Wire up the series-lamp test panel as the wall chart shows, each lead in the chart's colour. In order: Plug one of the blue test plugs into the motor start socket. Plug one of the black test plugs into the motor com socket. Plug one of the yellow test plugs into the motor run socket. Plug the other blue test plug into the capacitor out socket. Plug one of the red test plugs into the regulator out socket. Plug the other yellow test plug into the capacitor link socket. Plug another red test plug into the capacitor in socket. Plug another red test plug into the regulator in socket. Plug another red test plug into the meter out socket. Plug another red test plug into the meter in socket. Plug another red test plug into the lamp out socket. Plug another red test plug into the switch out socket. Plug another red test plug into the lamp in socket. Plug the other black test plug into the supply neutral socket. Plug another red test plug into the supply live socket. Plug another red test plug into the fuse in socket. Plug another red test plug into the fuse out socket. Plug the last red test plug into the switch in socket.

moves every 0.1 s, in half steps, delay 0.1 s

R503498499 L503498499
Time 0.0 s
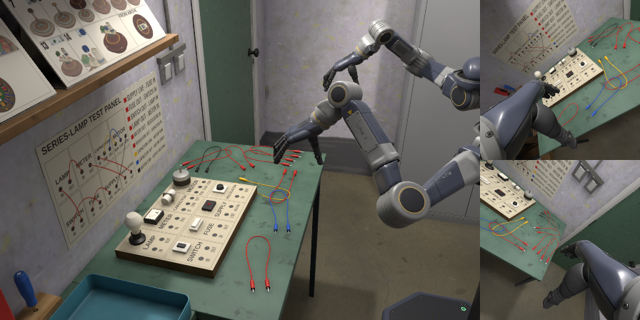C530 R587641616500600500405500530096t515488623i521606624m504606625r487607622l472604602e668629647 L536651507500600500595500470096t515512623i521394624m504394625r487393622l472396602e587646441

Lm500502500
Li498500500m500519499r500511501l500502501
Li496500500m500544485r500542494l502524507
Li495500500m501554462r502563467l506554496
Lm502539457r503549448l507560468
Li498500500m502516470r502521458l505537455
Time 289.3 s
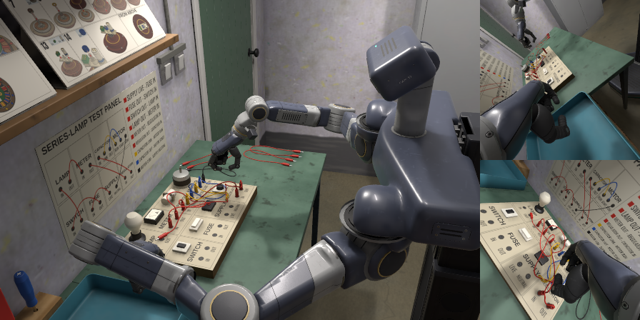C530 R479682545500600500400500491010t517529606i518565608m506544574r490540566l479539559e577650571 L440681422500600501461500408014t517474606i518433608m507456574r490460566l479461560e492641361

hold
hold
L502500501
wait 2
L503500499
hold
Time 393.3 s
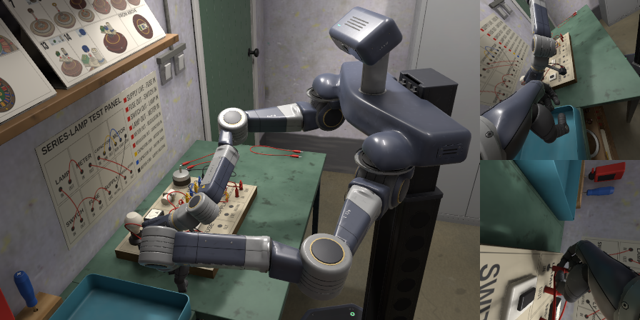C530 R425707488459569560417500444000t516537606i518558609m507545563r490543556l478542551e489640542 L460682423500600500504500400010t518470606i518435608m506456575r490460566l479461559e533639389

R508518501t504520487m500500499
R510516502r500500499
R510520502
R509522504
R507522503
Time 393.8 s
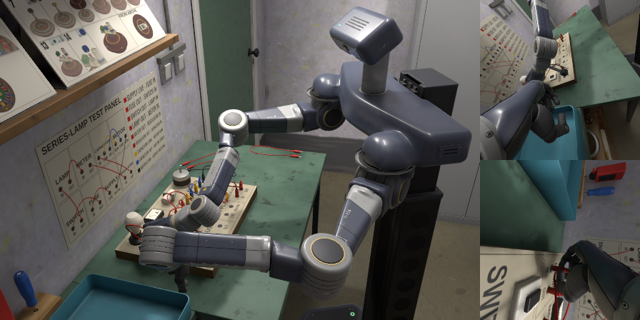C530 R425709488459569560417499444000t515537605i518558609m507545562r490543556l478541551e489641542 L460682423500600500504500400010t518470606i518435608m506456575r490460566l479461559e533639389

R507522503
R507518503
R507522503
R507524503
hold
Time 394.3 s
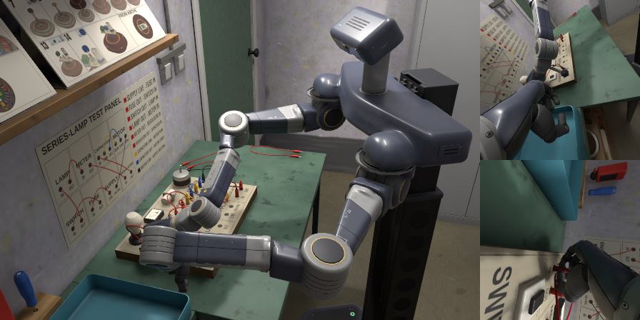C530 R425710488459569560417498444000t515537605i518558609m507545562r490543556l478541551e489642541 L461681423500600500504500400010t518470606i518435608m506456575r490460566l479461559e533639389

hold
R506520502
R506510502t505516492i504483488m500500501r499500501
R503502503t503501500i501498496m500499505r500497503l501499503
R503500503503500499500t501484503i498516500m500501508r500497506l501497505
Rt500480504i497521501m500499509r500499505l500499505
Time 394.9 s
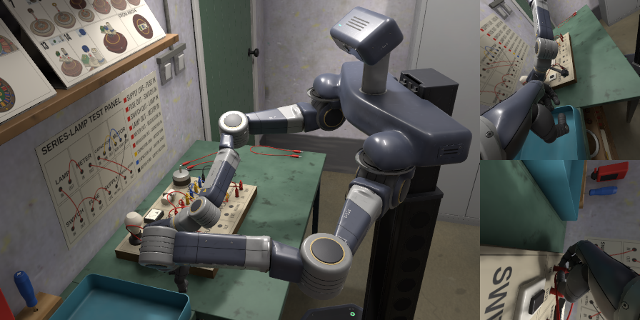C530 R425710488460570560417500444000t515536605i518559608m507544566r490541558l479541553e489642542 L460682423500600500504500400010t518470606i518435608m506456575r490460566l479461559e533639389

Rt499481502i497520501m500499507r500500505l500499503
R504494501t500489500i499508500r500500504l500500502
R513478494t501495500m499500503r500500505l500500502
R523460490r500500505
R536444501r500500502l500500502
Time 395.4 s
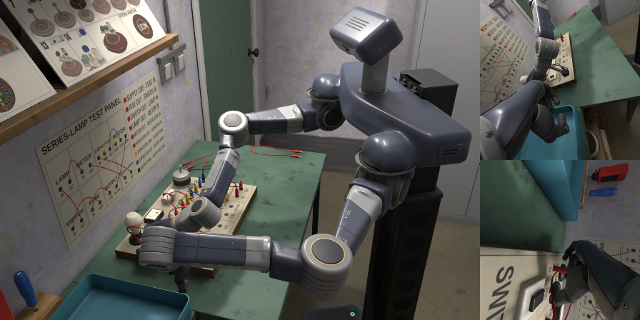C530 R427707486459569560417500444032t516514608i516580609m506543575r490540566l478539558e489640541 L460682423500600500504500400010t518470606i518435608m506456575r490460566l479461559e533639389

R546434525m500500499e494452536 Le497500503
R549440556500500500500r500500499e494448564
R547454583502498501500r500500499e497456578
R546466597507496503500e503462585
R546474602510492506500e510462583
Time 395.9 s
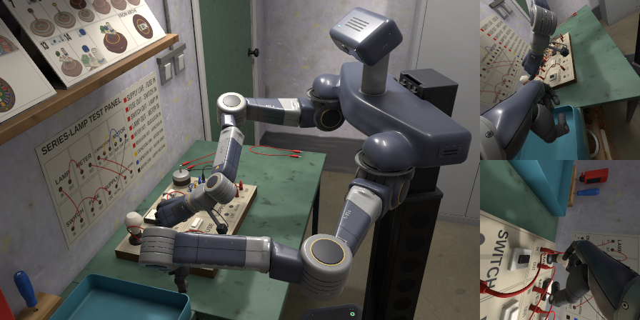C530 R439693499457568560418500443032t516514609i516579609m506543574r490540567l478539560e488627559 L460682423500600500504500400010t518470606i518435608m506456575r490460566l479461559e533639389

R549482605512490509500e517468584
R552488608512492509500e523466584
R552494613510492506500
R551498617507494503500
R550500620501500498500e554474603
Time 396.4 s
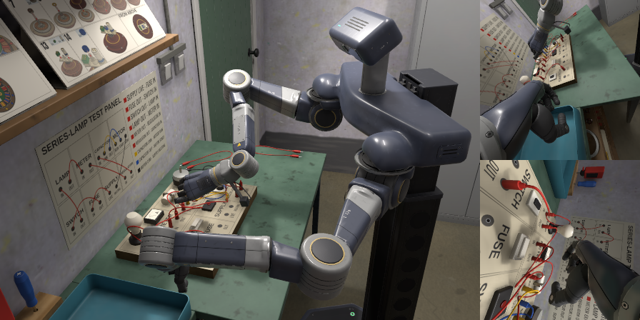C530 R452689528448558562424500435032t516514609i516579609m506543574r490540567l478539560e496619585 L460682423500600501504501400010t518470606i518435608m506456575r490460566l479461559e533639389

R547504621494506493500e572486618
R547506617485512488500e595526632
R544508612480518486500e617548636
R540508606475522482500e629538610
R536510600471524480500e631510581
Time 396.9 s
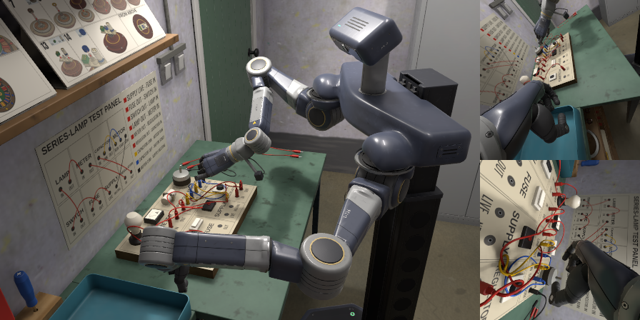C530 R465691559459570559418500443032t516514609i516579609m506543574r490540567l478539560e524623618 L460682424500600500504500400010t518470606i518435608m506456575r490460566l479461559e533639389

R534512593469526481500e629490559
R536512589466526482500e628482540
R535514587465522484500e624478523
R537518587468520488500
R544522590474516490500
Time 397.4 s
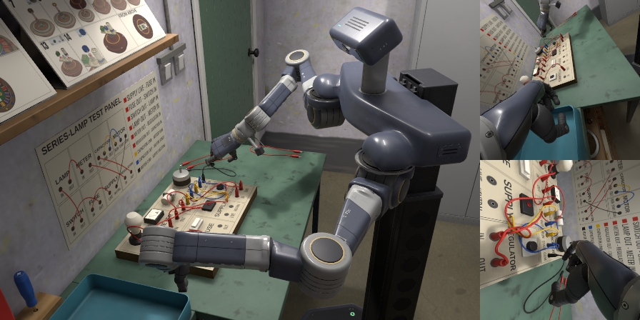C530 R475695583484590540407500463032t516514609i516579609m506543574r490540567l478539560e559619628 L460682424500600500504500400010t518470606i518435608m506456575r490460566l479461559e533639389

R548526592481512493500e601486494
R543530581491506496500e580504493
R534534567496502499500
R522530543
R513524522e506504500
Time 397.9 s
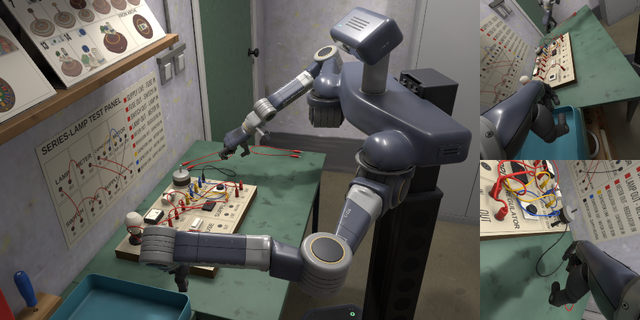C530 R486703604491595530405500470032t516514609i516579609m506543574r490540567l478539560e579618626 L460682424500600500504500400010t518470606i518435608m506456575r490460566l479461559e533639389

R508514507e497502501
Re497502501
hold
hold
hold
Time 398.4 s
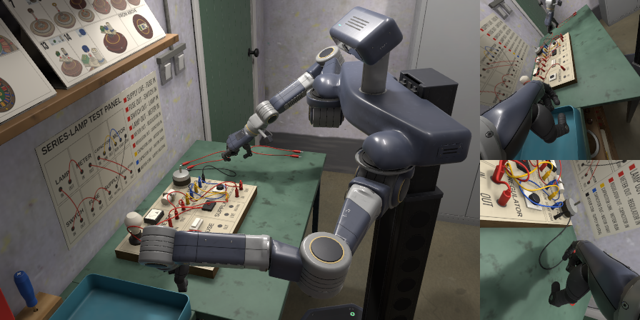C530 R487706606491595530405500470032t516514609i516579609m506543574r490540567l478539560e579618626 L460682424500600500504500400010t518470606i518435608m506456575r490460566l479461559e533639389

hold
R499498497
hold
hold
hold
R500534506
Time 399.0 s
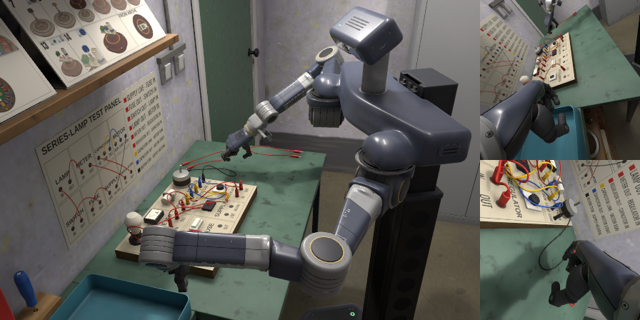C530 R486706605491595530405500470032t516514609i516579609m506543574r490540567l478539560e578619626 L460682424500600500504500400010t518470606i518435608m506456575r490460566l479461559e533639389

R496566509
R498566506
R502548501
R504530500
R504518500
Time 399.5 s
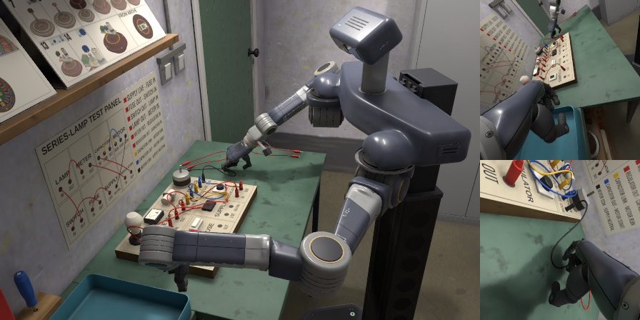C530 R486720607491595529405500470032t516514609i516579609m506543574r490540567l478539560e579635628 L460682424500600500504500400010t518470606i518435608m506456575r490460566l479461559e533639389

R514510503e503500499
R523504507e503472499
R529500509e501456498
R531500510e493450497
R529500509e491454496
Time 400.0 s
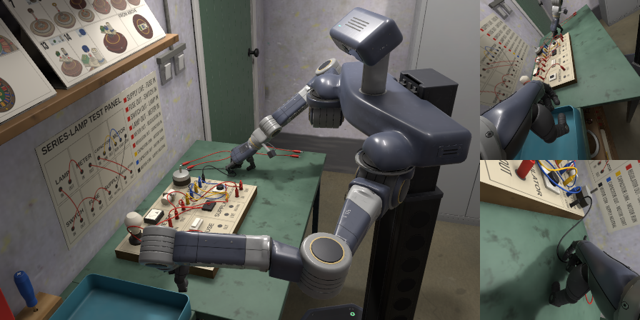C530 R491722608491595530405500470032t516514608i516580609m506543574r490540567l478539560e579627628 L460681424500600500504500400010t518470606i518435608m506456575r490460566l479461559e533639389

R529500509e491460494
R529500509e496462494
R529500509e494464493
R527500508e496468494
R524500505t500500499i500499500e493474495
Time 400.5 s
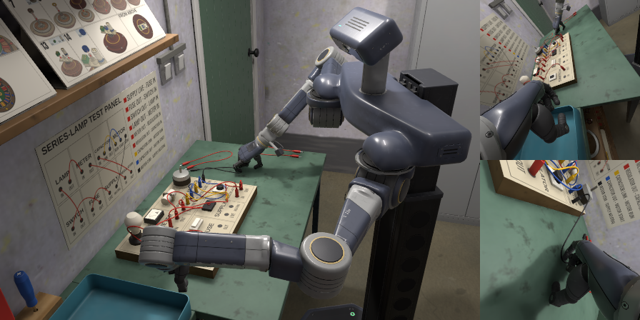C530 R498722611491595530405500470032t516514609i515580609m506543574r490540567l478539560e579617626 L460682424500600500504500400010t518470606i518435608m506456575r490460566l479461559e533639389

R516500504e493484497
Re494496500
hold
Rt500500501
R503500499500504500500
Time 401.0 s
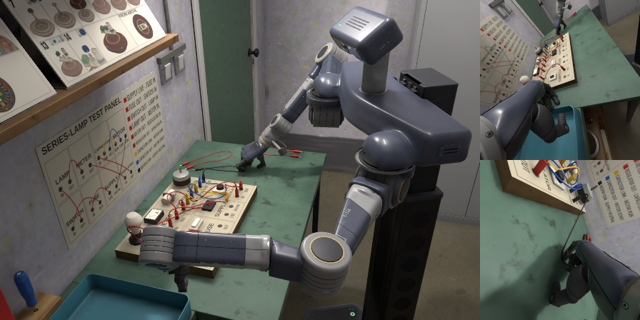C530 R500722611491595530405500470032t516514608i516580609m506543574r490540567l478539560e578615625 L460682424500600500504500400010t518470606i518435608m506456575r490460566l479461559e533639389

R514502492502516501500e493502502
R523502485506528502500i500498501e492506503
R527500480506534502500i500498501e490514505
R527500480506536500500e488524508
R526502482506536500500e485534511
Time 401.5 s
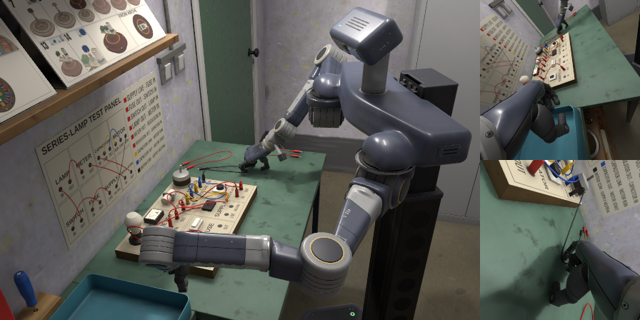C530 R505721608497594535400500494032t516515609i515580610m506543574r490540567l478539560e577618626 L460682424500600500504500400010t518470606i518435608m506456575r490460566l479461559e533639389

R523502485506534500500
R501498496505524498500
R478494506501516498500
R470480512501514498500
R470466510500518500500i500499499
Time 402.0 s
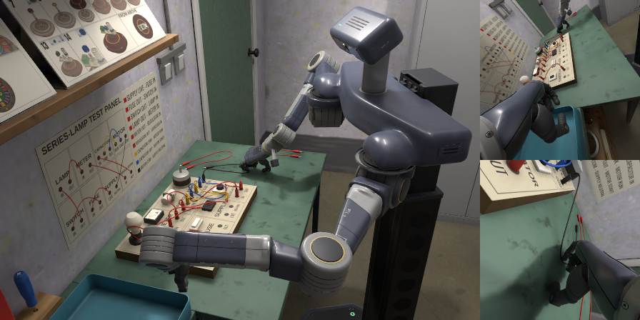C530 R503720607506593537401500516031t516515609i516578610m506543574r490540567l478539560e570622628 L460682424500600500504500400010t518470606i518435608m506456575r490460566l479461559e533639389

R463452507500522500500i500500499
R450446506500526500500i500501500
R440452506497530501500e438488493
R438464504495532502500i500501500e445500498
R463478501495520502500e465502497
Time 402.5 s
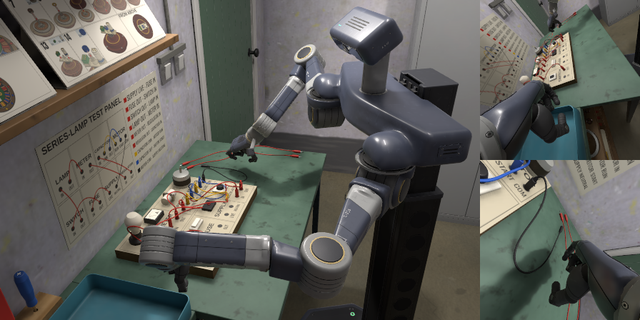C530 R489708609514594532409500540031t516515609i516579609m506543574r490540567l478539560e556617627 L460682424500600500504500400010t518470606i518435608m506456575r490460566l479461559e533639389

R489492500
hold
hold
hold
hold
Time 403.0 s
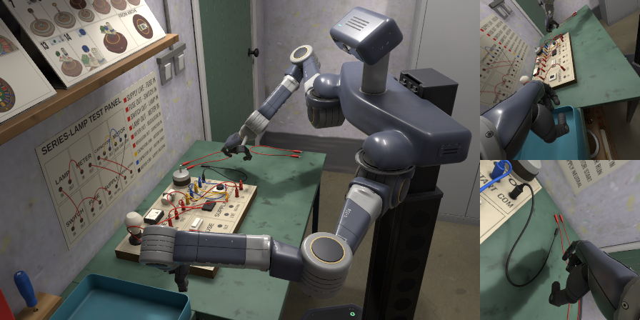C530 R488707609515594531410500543031t516515609i516579609m506543574r490540567l478539560e555617627 L460681424500600500504500400010t518470606i518435608m506456575r490460566l479461559e533639389

hold
R503500499
R503500499
R503500499500502500500
hold
hold
